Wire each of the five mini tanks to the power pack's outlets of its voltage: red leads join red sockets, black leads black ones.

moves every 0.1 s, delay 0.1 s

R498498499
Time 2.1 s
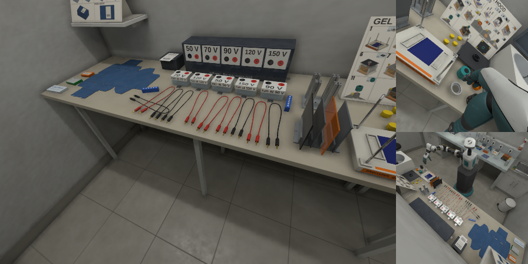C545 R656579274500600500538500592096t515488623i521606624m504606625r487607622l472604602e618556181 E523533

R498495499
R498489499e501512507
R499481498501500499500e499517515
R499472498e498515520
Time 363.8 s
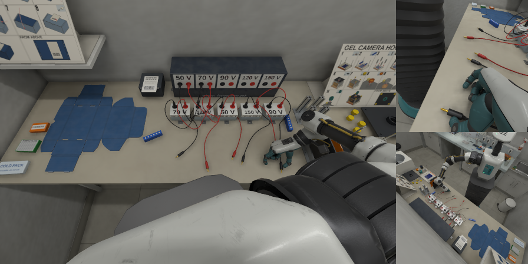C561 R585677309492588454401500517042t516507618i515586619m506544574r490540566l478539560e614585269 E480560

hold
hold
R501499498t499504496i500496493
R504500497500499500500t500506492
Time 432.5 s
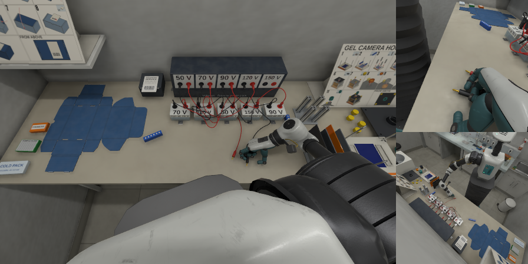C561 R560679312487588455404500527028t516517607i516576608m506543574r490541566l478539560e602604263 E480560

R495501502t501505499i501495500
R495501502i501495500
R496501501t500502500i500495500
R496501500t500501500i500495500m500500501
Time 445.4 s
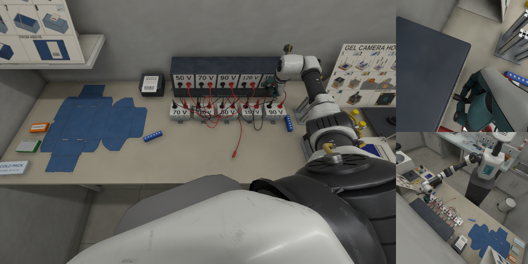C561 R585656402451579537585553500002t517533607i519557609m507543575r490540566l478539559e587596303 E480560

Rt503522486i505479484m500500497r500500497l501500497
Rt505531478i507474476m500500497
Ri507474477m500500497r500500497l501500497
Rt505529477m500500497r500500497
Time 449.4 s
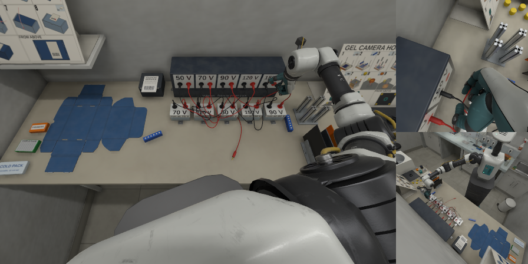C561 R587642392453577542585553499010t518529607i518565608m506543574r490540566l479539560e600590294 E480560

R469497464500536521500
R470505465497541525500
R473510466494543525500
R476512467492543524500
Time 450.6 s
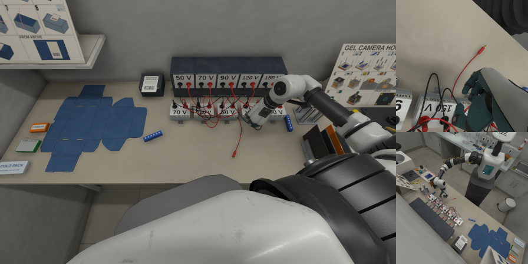C561 R562653355502580560448551432010t518529607i518565608m506543574r490540566l479539560e608590279 E480560

R481513470477541515500
R481513471475541514500
R481512472474541512500
R482512473473540511500
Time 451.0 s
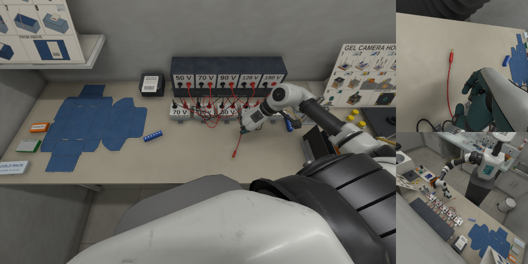C561 R557658344509594533414524455010t518529607i518565608m506543574r490540566l479539560e607593277 E480560

R482512475472540511500
R482513476471539510500
R483514478469538510500
R484517480469537509500
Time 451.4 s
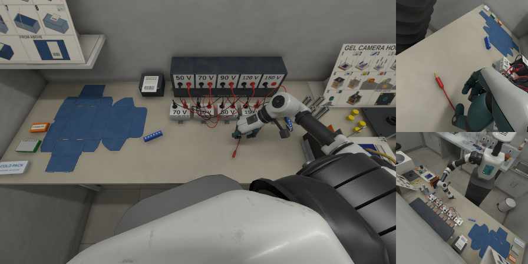C561 R549664332500599488400501505010t518529607i518565608m506543574r490540566l479539560e603601271 E480560

R487519484471533508500
R490522488476527507500
R493519493483519505500
R496511497491510502500
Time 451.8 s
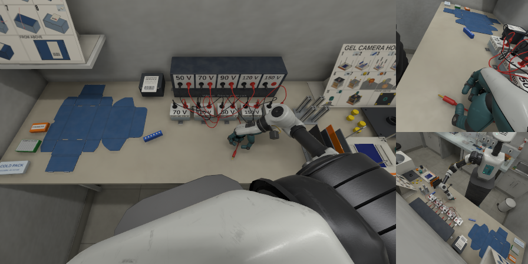C561 R545672326481589459409499541010t518529607i518565608m506543574r490540566l479539560e597608268 E480560

hold
hold
hold
R496504492501500500500
R493510486
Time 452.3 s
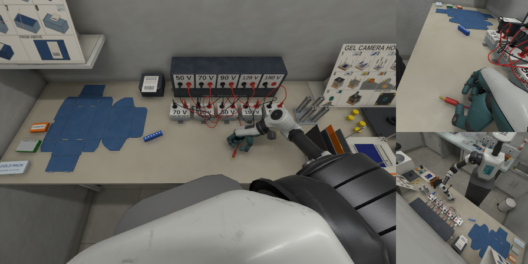C561 R544673326479588458410500544010t518529607i518565608m506543574r490540566l479539560e597609267 E480560

R492515484
R494515490
R496513496
R498509499
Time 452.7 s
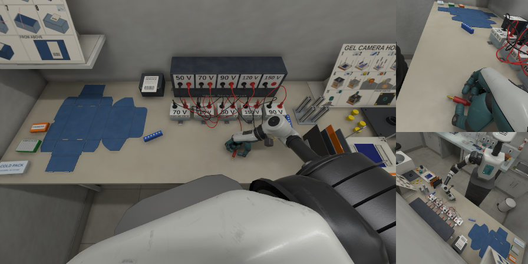C561 R542678322479588458410500544010t518529607i518565608m506543574r490540566l479539560e595611264 E480560

R499504500
hold
Rt499500500
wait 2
Rt499505500i500495500
hold
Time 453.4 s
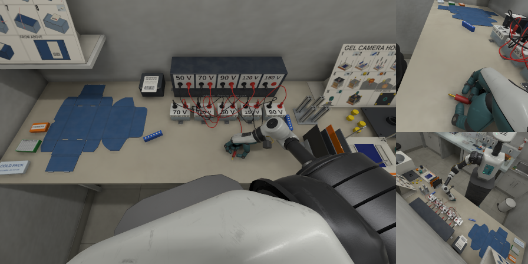C561 R542680321479588458410500544010t518529606i518565608m506543574r490540566l479539560e594612264 E480560

Ri500495500
Ri501495500
Ri501495500
Rt500498500i501495500
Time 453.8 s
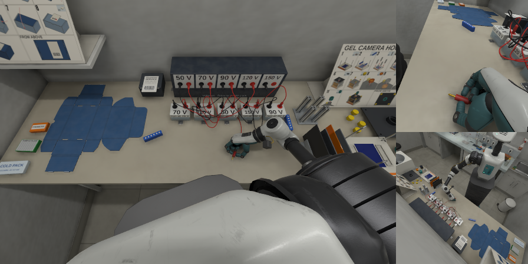C561 R542680321479588458410499544003t518534606i518560608m506543574r490540566l479539560e594612264 E480560

Rt500503498i500495497
Rt502516491i503486490m500500498r500500498l500500498
Rt503527483i505478482m500500497r500500497
Rt503523486i505480485m500500497r500500497l501500497
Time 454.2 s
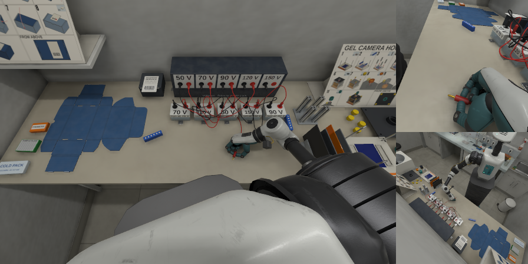C561 R542680321479588458410500544000t518534605i519556607m506543574r490540566l479539559e594612264 E480560

Rt502520489i504481488m500500497r500500497
Rm500500497r500500497l501501497
Rt503522486i505479485m500500497r500500497
Rt504525482i506477481m500500497r500500497l500500498
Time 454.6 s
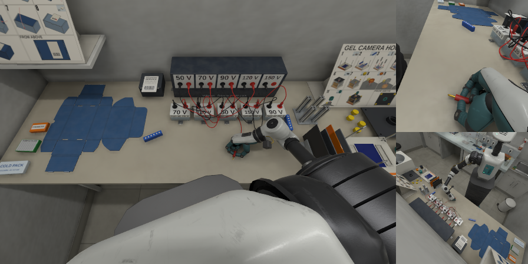C561 R542680321479589458410500544000t518536606i519556608m506543569r490540562l479540556e594612264 E480560

Rt504527479i506475478m500500497r500501497l500500498
R499497501501499500500t505528478i507474477m500500497l500500498
R499482507506494498500m500500497r500501498l500501498
R498464513513487497500t504526480i506474478m500501498r500501498
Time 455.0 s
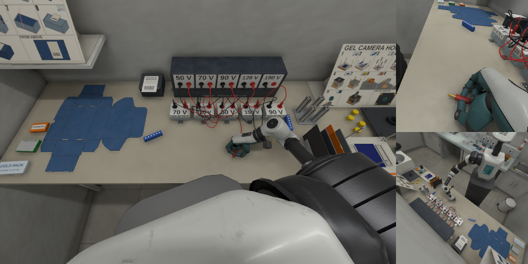C561 R542680322479589459410499543000t518537605i519556608m506543565r490541558l479540553e595611264 E480560

R498445516521477494500t504523484i506477482m500501498r500501498l500501498
R498438513527468493500t503519487i505480485m500501497r500501497
R499440509530462491500t502515490i503484489l500501498
R500449505531459491500t502516490i504483489m500501499r499501499
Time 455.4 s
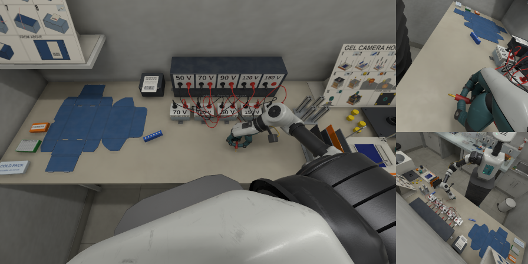C561 R543664327494597478402498519000t518536606i519556608m506544562r490542556l478541551e602603269 E480560

R502459504530458490500t503519488i505481486r499502500l500501500
R504467504528457490500t503522485i505479483
R506473506526457490500t502519488i504482486
R507477508526455490500t502514491i503485490
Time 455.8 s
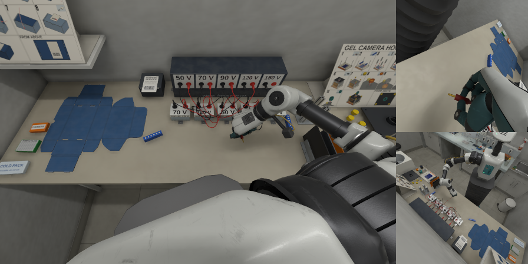C561 R544647331508598518406514467000t518536606i519556608m506545561r490543555l478542550e611587276 E480560

R507481511525455489500
R508483514524455488500t502513493i503486491
R508485518522454488500m500500501
R509486520521454487500
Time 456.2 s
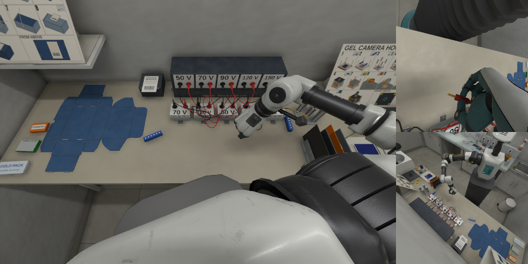C561 R547639337498584555448546428000t518536606i519556608m506545561r490543555l478542550e615572282 E480560

R510488523520454486500
R512489525519453485500
R513490528518453484500
R516491530517453482500
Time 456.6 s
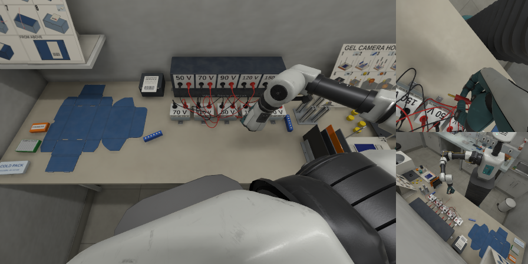C561 R551634345474570566504569428000t518536606i519556608m506545562r490543555l478542550e616564285 E480560

R520492533515454480500
R524493535513454479500
R531494539512454477500
R540496542510455475500t503517490i504484489r500500501l500499501
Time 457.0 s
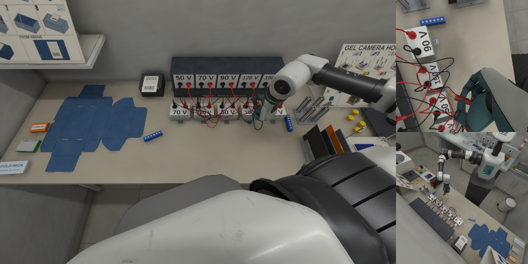C561 R557632356455567559551573455000t518536606i519555608m506545562r490543555l478542550e616561286 E480560

R550499545508460475500t503520487i504481486
R558504544505466477500t503522485i505479483
R564512541502477482500t504525482i506477480l501500500
R562522536499488489500t504527480i506475478
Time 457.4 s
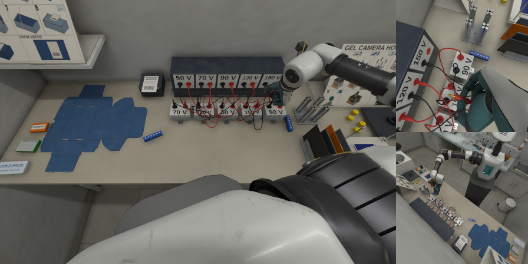C561 R578632373451578539585552504000t518536606i519556608m506545562r490543556l478542551e616564286 E480560

R549531527498501499500t505528478i507474476
R532535519498508506500
R515526510499509507500
hold
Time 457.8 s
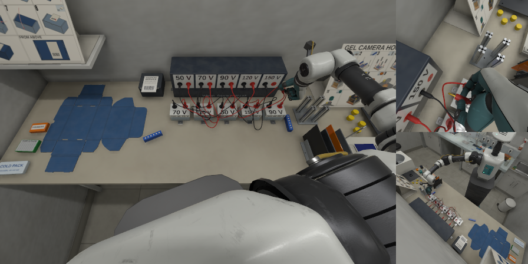C561 R596644383451579536586551502000t518537605i519556608m506545562r490543556l478542551e609581287 E480560

Rt504529477i507471475
Rt503526481i506474479r500500499
Rt503523485i506476483m500501498r500501498l500501499
Rt502519488i504479486l500501498
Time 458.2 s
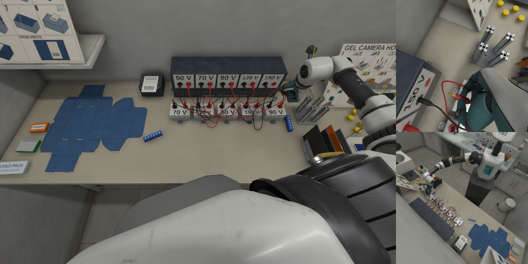C561 R596645384451579538585553500000t518537606i519556608m506545562r490543556l478542551e609581287 E480560

R499499500t502516491i504483489l500501499
R499505507i504483489m500499500
R499512516499501500500
R498519525499502500500m500499502r500499501l501499501
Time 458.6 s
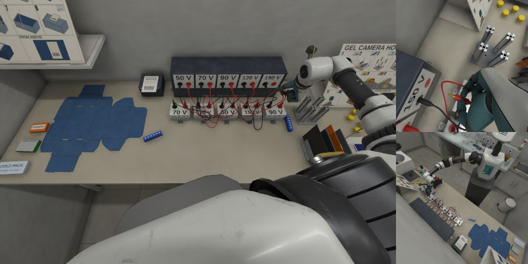C561 R596647385451578538585553500000t518536606i518556609m506546561r490544554l478543549e606585289 E480560

R498522530499502500500t502518490i504482488
R498519528t503521487i505479485
R498513523499501499500t503524484i506477482
R498506516t503524483i506476481
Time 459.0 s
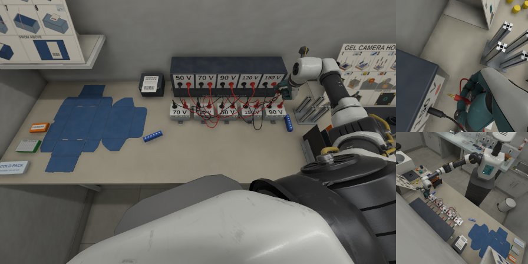C561 R596655395451579537584553498000t518536607i518556609m506545562r490543555l478542550e594593299 E480560

R499501510t503521487i505479485m500501499r500501499
R500499506t502516490i504483488
R500498505
R499498503m500499501
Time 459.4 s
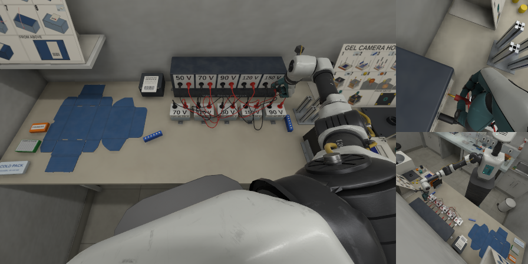C561 R596656399452579537585553497000t518536607i518556609m506546562r490544555l478542550e591593302 E480560

hold
Rt503519488i505480486r499499501
Rt503522485i505478483
Rt504525482i506475479
Rt505528479i507473476
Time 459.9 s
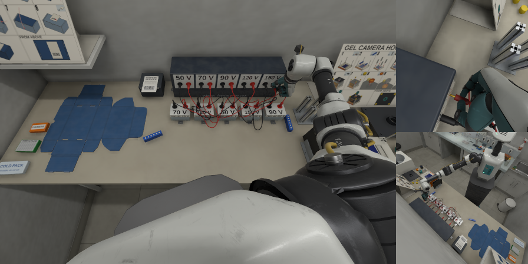C561 R596656400452580537585553497000t517536606i519556609m506545562r489543556l478542550e590593303 E480560

R499498502t505531475i508471472
R499497507499502500500
R499497511498504500500
R499497513497505500500
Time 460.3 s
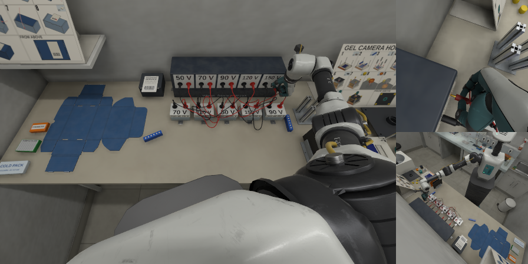C561 R596656402453580537585553495000t516538606i518557610m506545563r489543556l478542550e589592307 E480560

R499498511496506500500
R500498512495509500500
R500498511
R500499511502497500500
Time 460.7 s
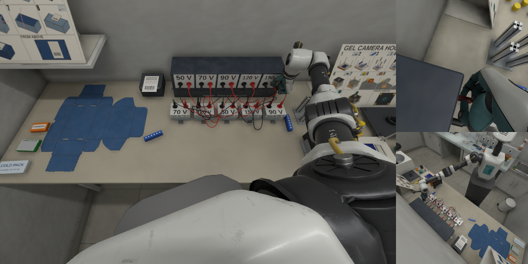C561 R597655405456582537584552484000t511540605i518558610m506545563r489543556l478542550e584589314 E480560

R501499510505492500500
R500500509501499500500
R500500509497506500500
R500500508499504500500
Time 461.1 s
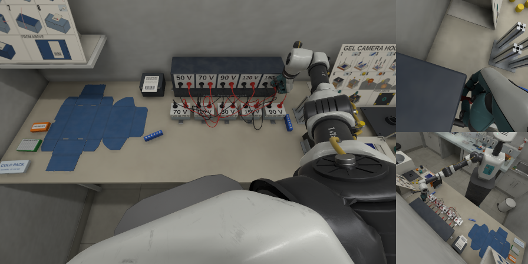C560 R597655406455581536584553487000t510540604i518558610m506545563r489543556l478542550e584589314 E480560

R500500508503497500500t512527479i508468471
hold
hold
hold
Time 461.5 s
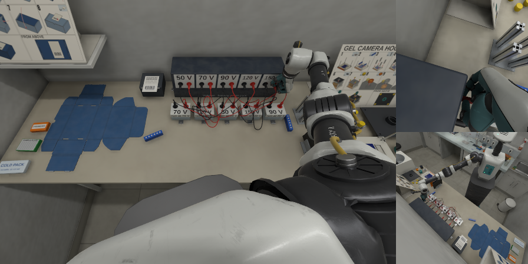C560 R597655406454581537584553488000t510540604i518558610m506545563r489543556l478542550e584589314 E480560

R500500503504495499500t512526480i508469473l500500501
R500500499506492499500t510516490i505479484m500499504r501499502
R500501498505492500500t507500499i501495495m500498508r501498506l501498505
R500499498t506492502i500505498m500500507l501498508
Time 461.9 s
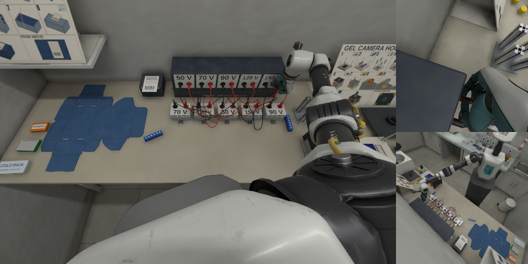C561 R597656405453580537585553496000t513537605i518557609m506543567r490542558l478541552e587591309 E480560

R503489496t506492503i499508499m500500504r500499504l501498506
R507479490t504492503i499508500m500500502r500500502l500499504
R510470479t501497500i499503500m500500502r500500502
R508469471t500500499m500500502r500500502
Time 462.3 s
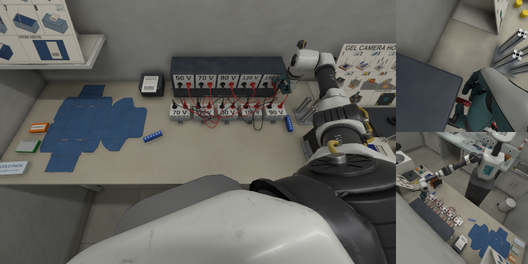C561 R599650401452579537585553497010t518529607i518565607m506543571r490541563l478539559e592590303 E480560

R505477476i500499500m500500502r500500502
R501488487t499501500m500500502r500500502
hold
hold
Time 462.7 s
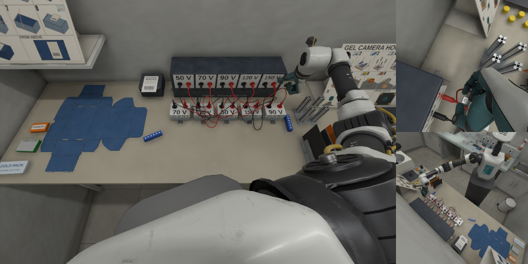C561 R600645396452579537585553497009t518530606i518564607m506543573r490541565l478539559e599588298 E480560

hold
R497510508501499500500t500499500
R493521516
R488528517501499500500
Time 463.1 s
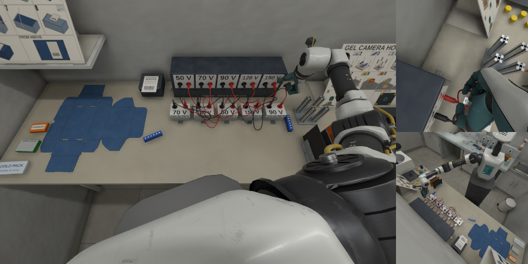C561 R599649398451579537585553498009t517529607i518564607m506543574r490541566l478539559e596590300 E480560

R487525513501499499500
R491516506
R495506501
hold
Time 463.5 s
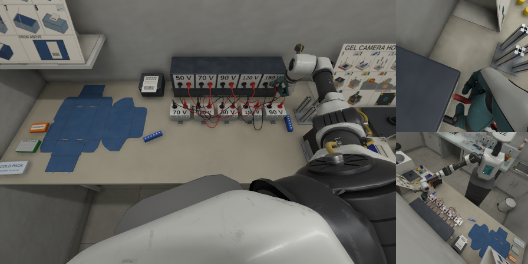C561 R596656402451579537585553500010t517529607i518564607m506543574r490541566l478539559e590593304 E480560

hold
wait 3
R500497499
hold
hold
